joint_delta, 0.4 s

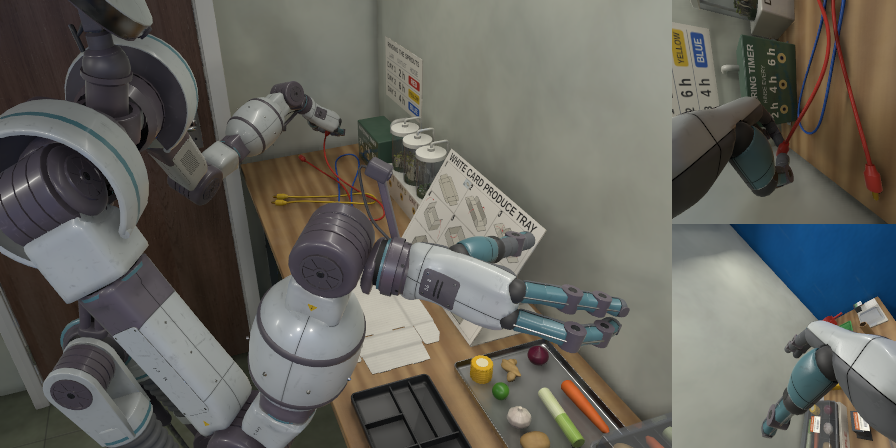R joints 40 9 21 135 6 -83 80, 666 -403 1324, 91 35 -21, 36 -93 -2, 119, tips 21 -14 152, 30 130 154, 6 130 155. L joints 8 38 58 77 43 -59 -92, 366 1019 903, 6 74 -67, -96 24 18, 4, tips 24 -41 133, 27 -74 136, 9 -56 78. Torso joints 539. Base. Camera 446 -931 1730, -3 85 -53, 100 0 -6

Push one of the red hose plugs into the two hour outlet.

R500500500500500499500500t500500500i500500500m500500500 L463557454496627408314496t504476487i505522486m500500500 B500500500
